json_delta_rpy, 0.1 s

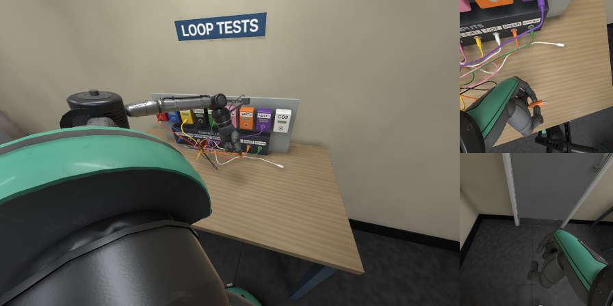R 421 -416 173, 37 27 -89, 26 -95 -18, 11, tips 18 29 107, 18 65 108, 7 44 74, -10 40 66, -22 39 59. L 383 409 168, -28 -79 -55, -47 -39 80, 1, tips 17 -35 106, 19 -57 107, 6 -45 62, -10 -43 56, -22 -42 51. Base. Head 52 37. Camera 87 69 560, 45 63 -64, 78 -62 -6

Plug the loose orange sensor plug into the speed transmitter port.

{"left": {"position": {"x": 7.2, "y": -1.5, "z": 0.3}, "rotation": {"roll": -0.1, "pitch": 0.3, "yaw": 4.5}, "grip": 0.00}}
